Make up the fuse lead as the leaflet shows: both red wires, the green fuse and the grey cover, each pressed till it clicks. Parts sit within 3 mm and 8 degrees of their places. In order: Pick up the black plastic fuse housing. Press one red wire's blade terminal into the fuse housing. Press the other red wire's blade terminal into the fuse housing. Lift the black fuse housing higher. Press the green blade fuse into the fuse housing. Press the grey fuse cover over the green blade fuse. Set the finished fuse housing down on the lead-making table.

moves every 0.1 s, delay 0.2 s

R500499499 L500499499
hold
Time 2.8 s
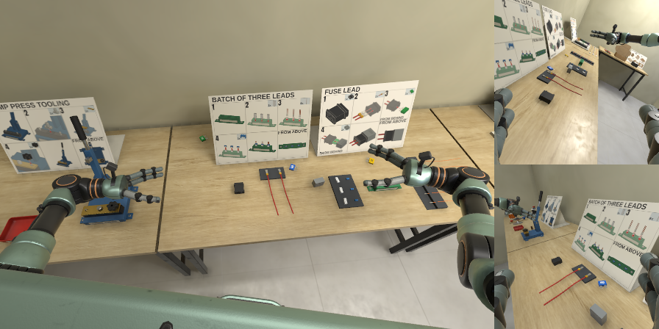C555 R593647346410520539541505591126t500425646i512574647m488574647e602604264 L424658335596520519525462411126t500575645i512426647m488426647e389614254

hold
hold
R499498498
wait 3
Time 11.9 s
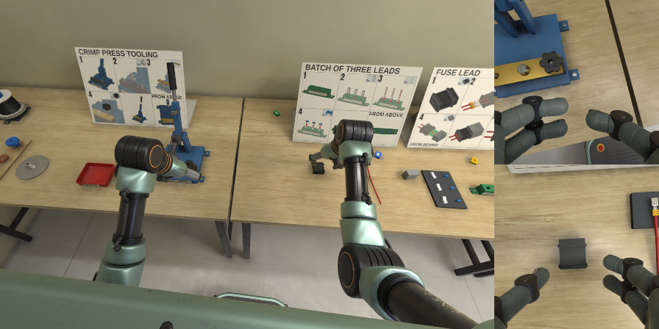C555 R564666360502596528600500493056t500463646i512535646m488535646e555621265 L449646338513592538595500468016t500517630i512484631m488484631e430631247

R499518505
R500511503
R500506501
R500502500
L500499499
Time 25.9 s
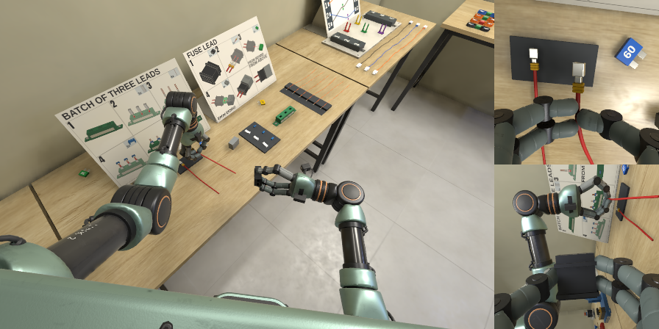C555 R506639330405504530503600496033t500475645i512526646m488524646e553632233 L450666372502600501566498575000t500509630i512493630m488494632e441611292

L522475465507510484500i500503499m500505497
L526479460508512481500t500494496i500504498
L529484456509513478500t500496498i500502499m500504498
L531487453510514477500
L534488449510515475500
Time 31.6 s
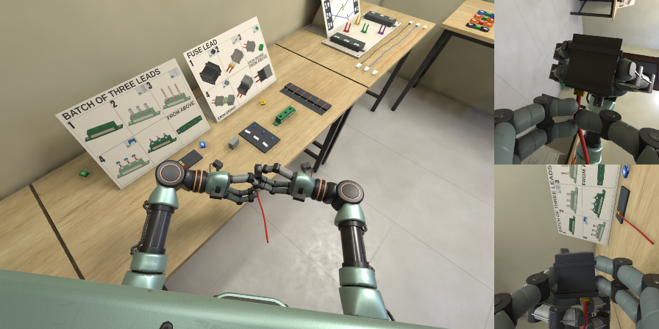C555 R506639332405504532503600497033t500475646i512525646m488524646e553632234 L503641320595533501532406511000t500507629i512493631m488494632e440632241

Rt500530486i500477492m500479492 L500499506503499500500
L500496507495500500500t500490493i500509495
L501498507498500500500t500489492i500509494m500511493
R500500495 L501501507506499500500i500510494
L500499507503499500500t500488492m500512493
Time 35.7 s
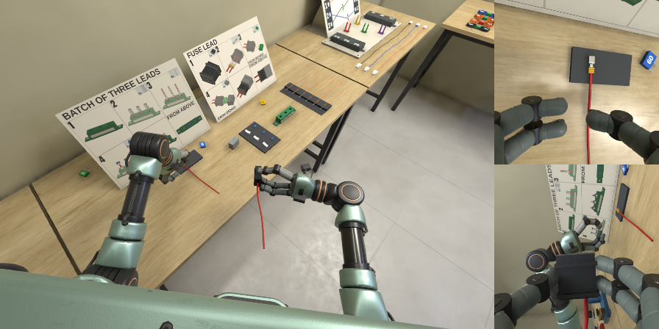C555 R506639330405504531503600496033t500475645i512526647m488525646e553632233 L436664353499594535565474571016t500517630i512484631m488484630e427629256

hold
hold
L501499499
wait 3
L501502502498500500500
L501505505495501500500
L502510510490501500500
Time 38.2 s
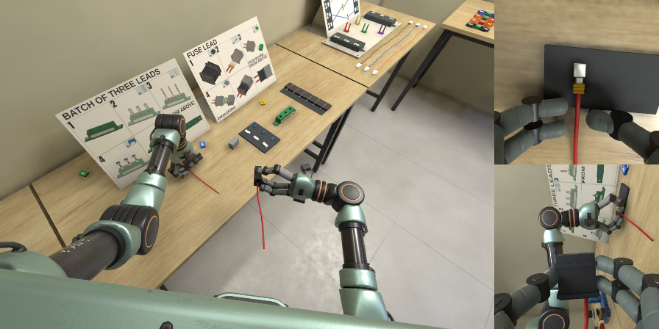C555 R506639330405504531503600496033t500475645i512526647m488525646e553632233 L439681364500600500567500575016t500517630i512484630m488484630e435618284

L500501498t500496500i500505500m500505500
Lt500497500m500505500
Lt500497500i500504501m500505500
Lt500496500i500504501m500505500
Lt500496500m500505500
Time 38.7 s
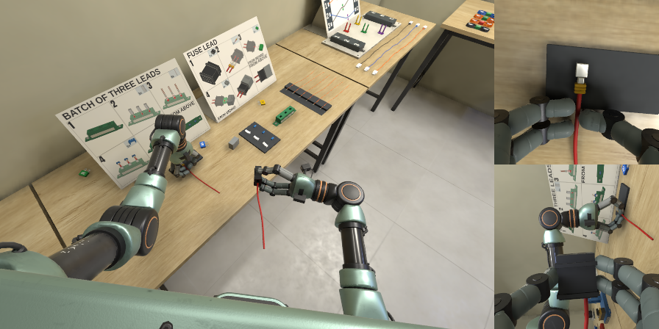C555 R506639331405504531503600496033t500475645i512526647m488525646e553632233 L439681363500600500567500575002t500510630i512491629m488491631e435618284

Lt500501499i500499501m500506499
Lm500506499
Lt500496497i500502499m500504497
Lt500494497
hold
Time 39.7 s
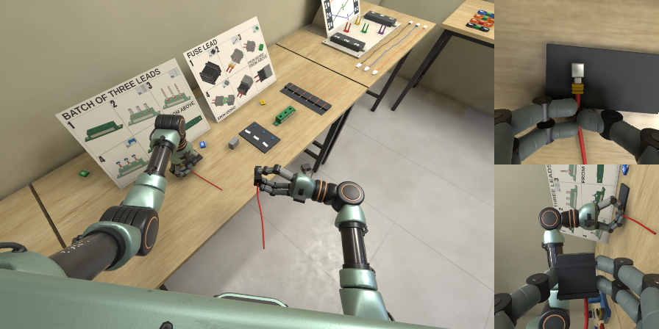C555 R506639330405504531503600496033t500475645i512526647m488525646e553632233 L439681363500600500567500575000t500509630i512492630m488495631e435618284

L500476498
L501470497500501499500
L504464495501502497500
L507462492502503496500t500495498i500503499
L513464485503504492500t500495497m500504497
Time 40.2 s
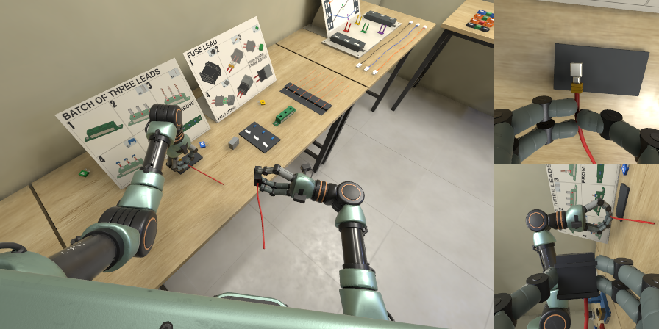C555 R506639330405504531503600496033t500475645i512526647m488525646e553632233 L440669363501600500567499574000t500509630i512492630m488494631e434618283

L520465478505506488500
L527471470507509484500
L532475465509511481500t500496498i500502499m500504498
L537480460510512478500
L539483459510513476500
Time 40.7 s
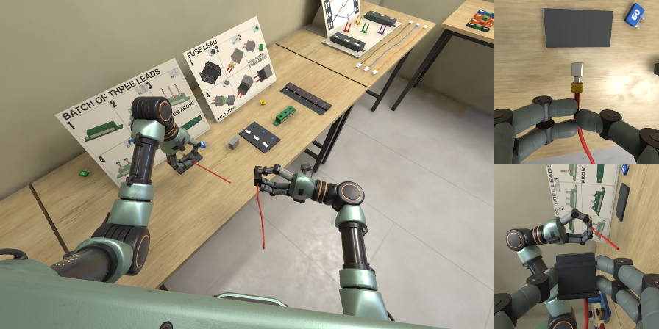C555 R506639330405504531503600496033t500475645i512526647m488525646e553632233 L450652353520598509573479565000t500508630i512493630m488494631e430623275

L540485458511513475500
L541486458511513475500
L543488457511514474500
L543489458511514474500
L543490459511514474500
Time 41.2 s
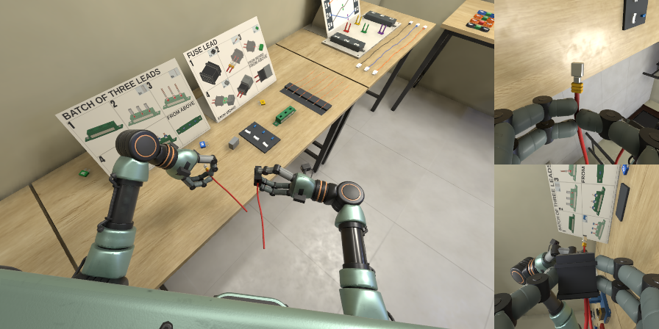C555 R506639331405504531503600496033t500475645i512526647m488525646e553632233 L471644332560578517568439540000t500508630i512492630m488494631e422629253

L544491459512514474500
L542492464511512476500
L540493468510511478500
L533495481508509483500
L528497492506508487500
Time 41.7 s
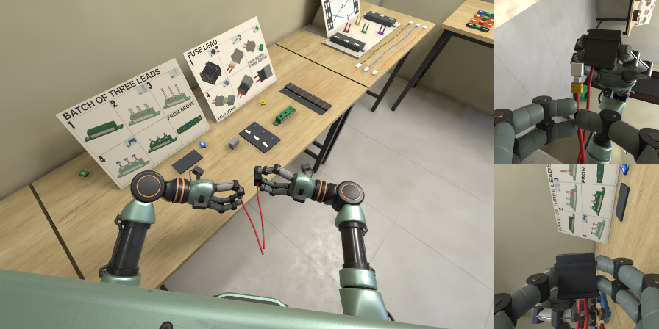C555 R506639331405504531503600496033t500475645i512526647m488525646e553632234 L494639313590542511541410512000t500508630i512492630m488494631e428631231

L518499502503505492500
L509500507
L503500505
Lt500496497i500503498m500505497
Lt500495497
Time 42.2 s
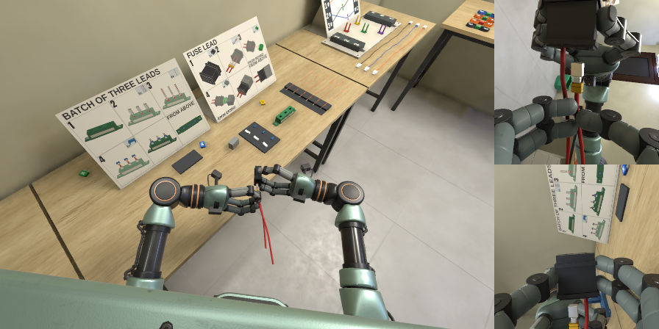C555 R506639331405504531503600496033t500475645i512526647m488525646e553632234 L504637311596526505526404502000t500508630i512492630m488494631e440631229

L500499499i500504498
Lm500506497
L500499500501502503500t500494496i500505497m500506496
L500498500502506506500t500493496m500507496
L500497501502506506500t500493495
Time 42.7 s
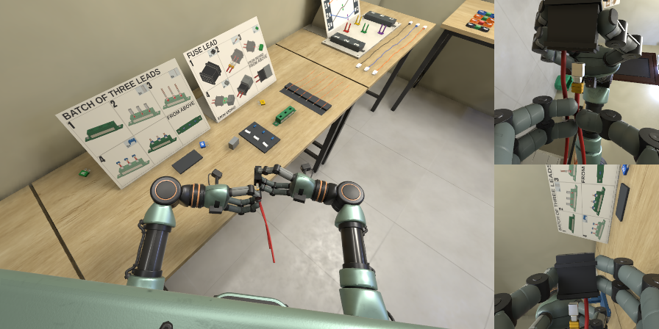C555 R506639331405504531503600496033t500475645i512526647m488525646e553632234 L504638311596527505527404502000t500508630i512493630m488494631e440632229

L500498502t500492495i500506497
L500499503500501501500m500508495
L500500503i500507496
L500499504t500491494m500509495
L500499504
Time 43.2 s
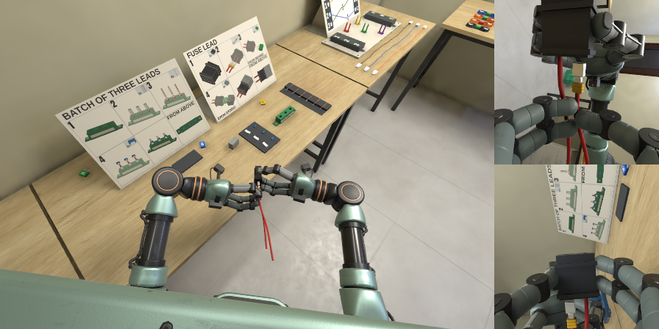C555 R506639331405504531503600496033t500475645i512526647m488525646e553632234 L504637312594533499533406498000t500508629i512493630m488494631e442632234

L500499504t500490493i500508495m500510494
Rt500522492i500480493m500485496 L500499505
R500499499t500526489i500476491m500482494 L500499499t500489493i500509495
Rt500527488i500475491m500480494 L501499498m500511493
L501499498t500488492i500509494
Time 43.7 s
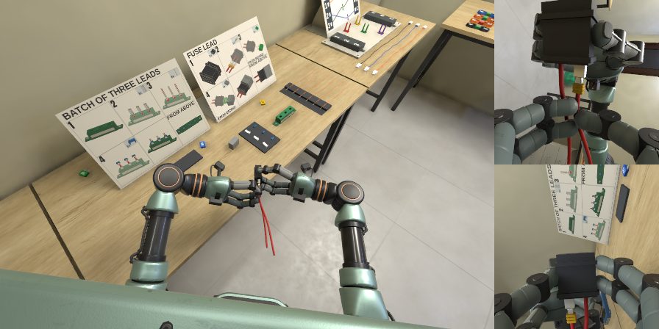C555 R506639331405504531503600496033t500475645i512526647m488525646e553632234 L504637314594533499533406498000t500507629i512493630m488494631e441632237

Li500510494m500512493
Lt500487491m500512492
Li500511493
Rt500525490i500477492m500482495 Lt500487490m500513492
Rt500520493i500481494m500486496 L501499498498500502500t500486490i500512493
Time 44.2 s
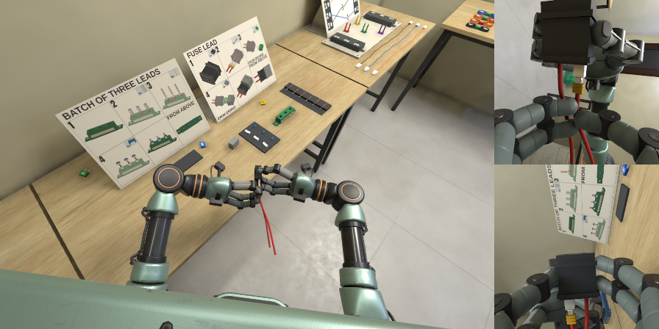C555 R506639331405504531503600496033t500476645i512526646m488525646e553632234 L504637314594533499533406498000t500507629i512493631m488494631e442632236

L500499495495500505500i500512492m500514491
L500498495495500505500t500485489i500513492
hold
Lt500484488m500515490
Li500514491
hold
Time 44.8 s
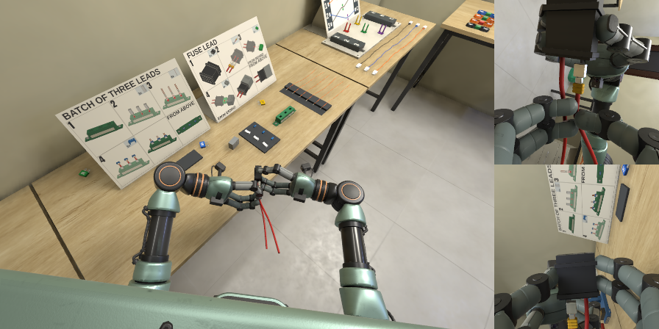C555 R506639331405504531503600496033t500475645i512526646m488525646e553632234 L504637313592538498538408503000t500507629i512493631m488495631e444632236

hold
hold
L499499498
hold
Lt500484487
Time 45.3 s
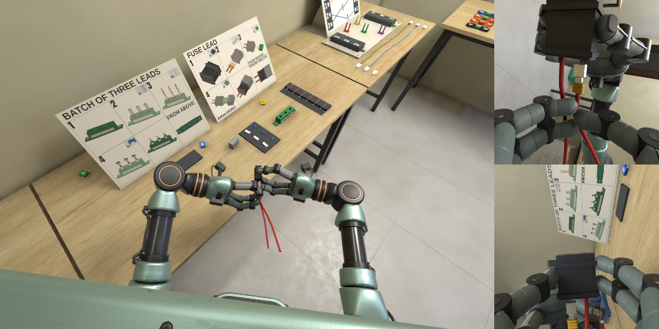C555 R506639331405504531503600496033t500475645i512526646m488525646e553632234 L504637313592538498538408503000t500507629i512493631m488495631e444632236

hold
hold
hold
L500500500499499502500
L500499502498498503500
L501499503499498503500
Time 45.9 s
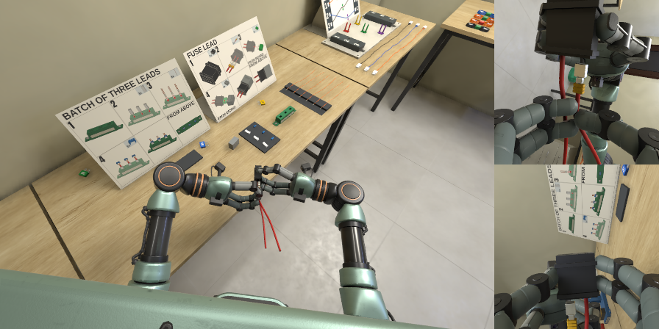C555 R506639331405504531503600496033t500475645i512526646m488525646e553632234 L504637312592538498538408503000t500507629i512493631m488495631e443632236

L501499503
L500499503
L499499503
Rt500522492i500480493m500485496 L499499504
Rt500525490i500477492m500483495 L500499505
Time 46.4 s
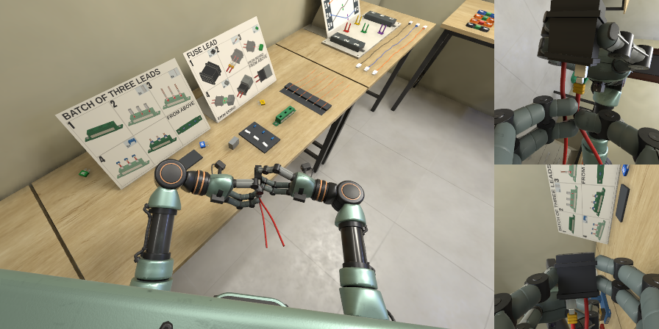C555 R506639331405504531503600496033t500475645i512526646m488525646e553632234 L504637314591541499541409506000t500507629i512493631m488495631e445632237

R500499498t500527488i500475491m500480494 L501499498
hold
Rm500481494 L501499498500500500500
hold
hold
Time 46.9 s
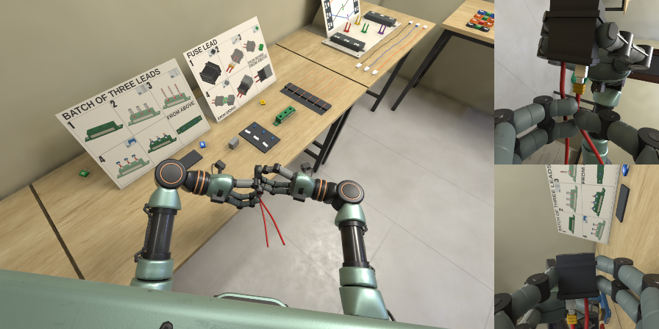C555 R506639331405504531503600496033t500476645i512526646m488525646e553632234 L504637314591541499541409506000t500507629i512493631m488495631e445632237

hold
Rt500528487i500474490m500479493 L500499497500498502500
L500499494500496504500
Rt500526489i500476491m500481494 L500499494
Rt500520493i500481494m500486496
hold
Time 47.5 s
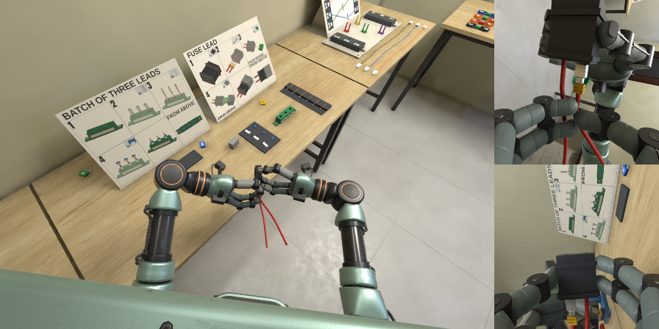C555 R506639331405504531503600496033t500476645i512526646m488525646e553632234 L505637313590544501544410507000t500507629i512493631m488495631e447631236

hold
hold
hold
L500499499500499500500
L500499501
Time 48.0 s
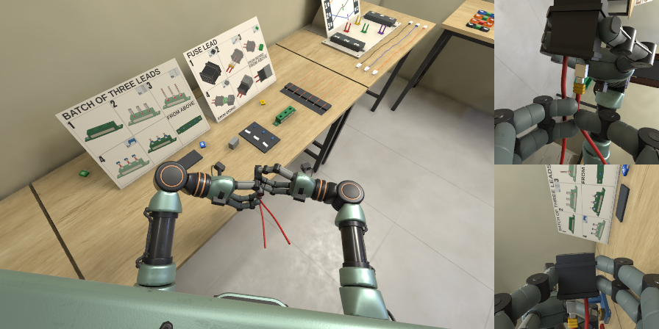C555 R506639331405504531503600496033t500475645i512526646m488525646e553632234 L504637313590544502544411507000t500507629i512493631m488495631e447631235

L501499503500499499500
L500499504
L500499504
L500499504
L499499504
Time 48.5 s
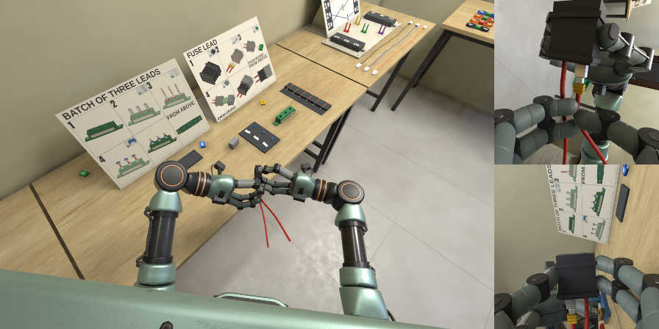C555 R506639331405504531503600496033t500475645i512526646m488525646e553632234 L505637314590544503543410508000t500507629i512493631m488495631e447631236

L498499504
L497499503
hold
Rt500522492i500479493m500485496
Rt500525490i500477492m500483495
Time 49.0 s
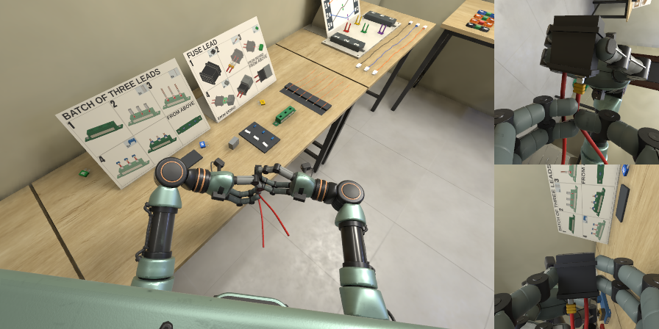C555 R506639331405504531503600496033t500475645i512526646m488525646e553632234 L504637316590544503543410508000t500507629i512493631m488495631e446632238

Rt500528487i500474490m500480493
Rt500529487m500479493 L500499501499499500500
L500499503498498500500
Rt500528488 L500499505497498500500
L499498506497498500500
L499498506497499500500
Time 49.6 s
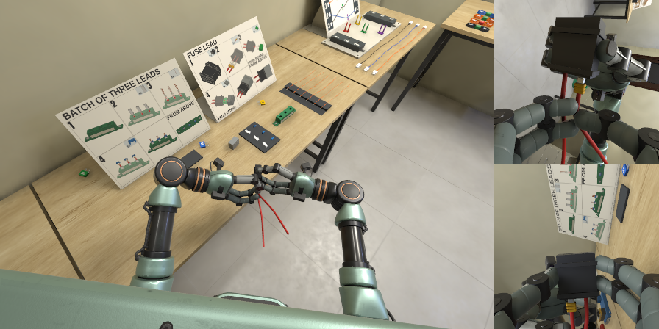C555 R506639332405504531503600496033t500476645i512526646m488525646e553632234 L504637317590544503543410510000t500507629i512493631m488495631e445632239

L499498506497500500500
L500499506496500500500
L500499507496499500500
L499498507496499500500
L499498508496500500500
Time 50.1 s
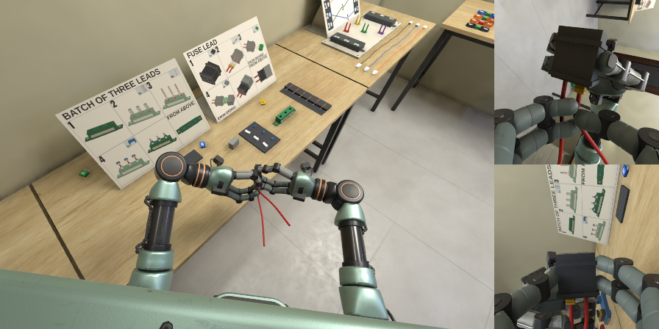C555 R506639332405504531503600496033t500476645i512526646m488525646e553631235 L504637319590544501543411516000t500507629i512493631m488495631e445632242

L500498508495500500500t500485489i500513492
L500497508494499500500t500487491i500511493m500512492
Rt500529487i500475492m500479492 L499498508498499500500t500489493i500509495m500511494
L499501507506499500500t500492495i500507496m500509495
L500500507505499500500t500494496i500505497m500507496
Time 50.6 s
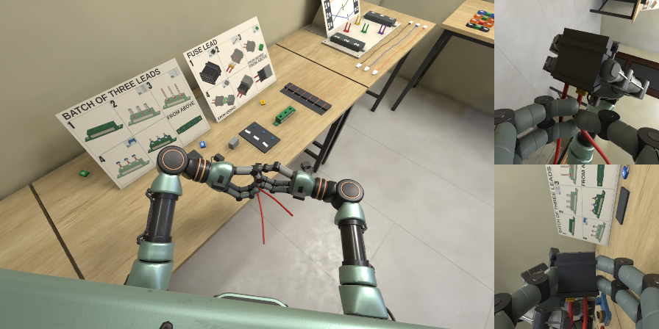C555 R506639333405504532503600496033t500476645i512526646m488524646e553631235 L504636321590543497543413524000t500506629i512494631m488495631e444631246

L500497506496499500500t500496498i500503498m500505497
L500497507496500500500
L501500507505500500500t500497498
L501500506505499500500
L500497506496499500500
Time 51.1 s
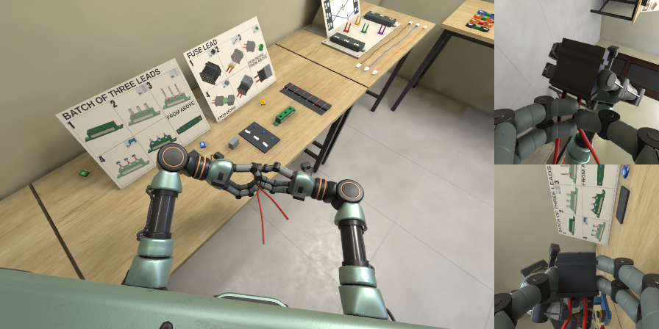C555 R506639332405504532503600496033t500476645i512527647m488524646e553631235 L503636323590543496542413524000t500507630i512493631m488493632e443631248

L499497506496500500500
L499501507505500501500
L499501507507499501500
L500499507501499500500
L500498507497499500500
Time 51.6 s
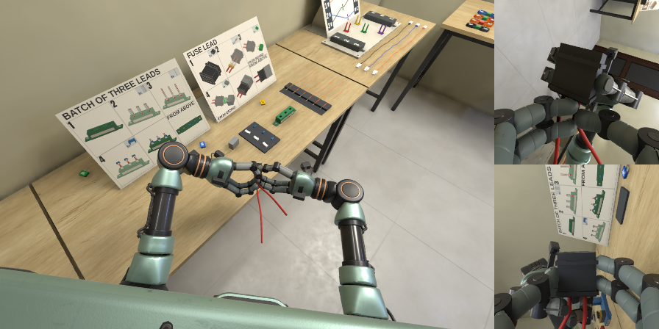C555 R506639332405504532503600496033t500476645i512527647m488524646e553631235 L503637324590543497543412522000t500507630i512493631m488493632e443631249

hold
hold
hold
R500499493 L500498504
R499497496 L500498499t500499498i500500498m500503497
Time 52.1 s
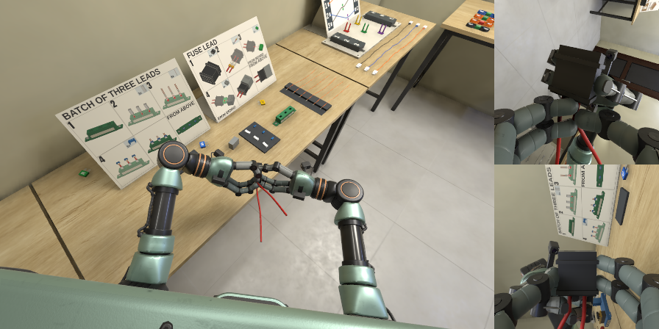C555 R506639333405504532503600496033t500476645i512527647m488524646e553631235 L503637325590543497543413523000t500507630i512493631m488493632e443631250

R499495500 L500497495t500508500i500492500m500493499
R500491505501498500500 L499497495t500517501i500487499m500483499
R503489510 L497497496t500519500i500482500m500483499
R508487516501498501500t500523491i500479493m500483494 L491495497i500486500m500486500
R512486520501497501500t500520492i500481494m500485495 L484493497502501500500
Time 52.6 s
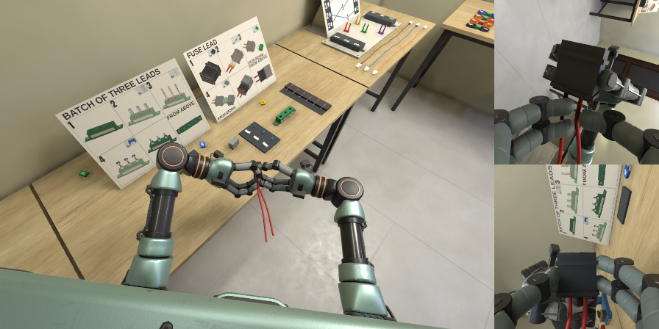C555 R505637334405504531503600496033t500476645i512527647m488524646e553631237 L503636324590544498543412522010t500514630i512487631m488487631e443631248

R512482523501497500500 L475493497507504502500
R509477525501497500500 L467494497513508505500
R499470523501498500500 L461497499520514507500
R489464521501498500500 L457500500525518509500
R484463518501498500500 L454502501527521510500
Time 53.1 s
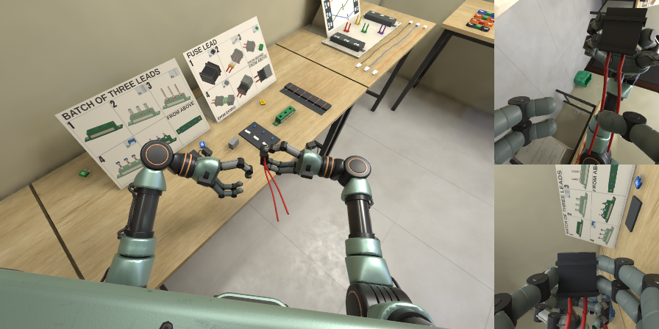C555 R510629344403502526502600498033t500476645i512527647m488525646e558628250 L493633322588547498547412512037t500528629i512474631m488474631e431631249

R485467516 L454503501528523510500
R489472514500499501500 L455504502527525509500
R493476513501499501500 L457504502526525509500
R496482510 L457504502525526509500
R498487507500499500500 L457503503525527509500
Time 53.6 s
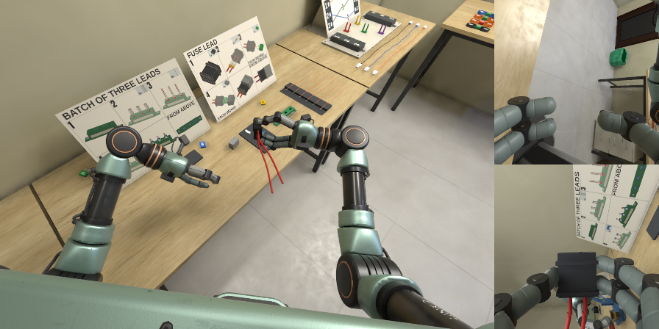C555 R504613354403502523502600499033t500476645i512527647m488525646e554623262 L471635323577563492554429454037t500528629i512473631m488474631e409625255

R500492504500499500500 L457503504524527508500
R500494502 L457503504522527508500
R500497500 L457502505521528508500
L457501505521528508500
L456500506521529508500
